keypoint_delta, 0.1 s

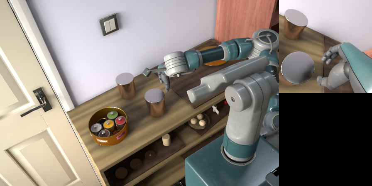R 4 760 827, -3 100 4, -21 -5 98, 39, tips 15 20 125, 24 73 125, 6 73 126, -10 40 66, -21 40 59. Base. Camera 900, -10 69 72, 99 14 0

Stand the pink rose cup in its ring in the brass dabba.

R549501523496499497510500499t500499500i500500500m500500500r500500500l500500500 B500500500
